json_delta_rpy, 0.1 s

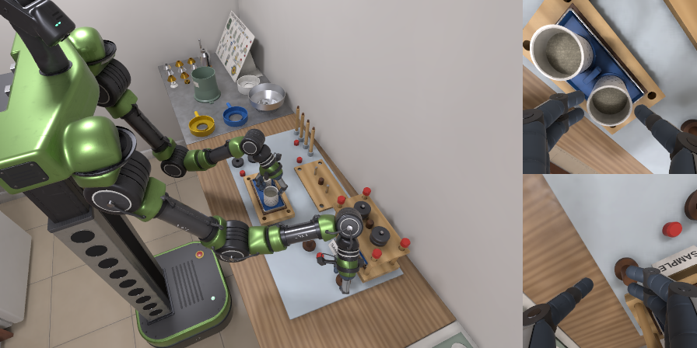R 579 -492 115, 2 0 -100, 42 91 1, 40, tips 0 -29 146, 12 28 146, -12 29 147. L 518 -76 126, 0 1 -100, 62 -79 -1, 60, tips 0 38 145, 12 -38 147, -12 -39 147. Base. Camera 230 -763 1085, 22 61 -76, 92 -38 -4

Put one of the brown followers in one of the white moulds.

{"right": {"position": {"x": 6.0, "y": 2.0, "z": -6.3}, "rotation": {"roll": -0.1, "pitch": 0.6, "yaw": -0.5}, "grip": 0.31}, "left": {"position": {"x": 4.4, "y": 17.2, "z": 10.5}, "rotation": {"roll": 0.0, "pitch": 0.0, "yaw": 1.9}, "grip": 0.48}}
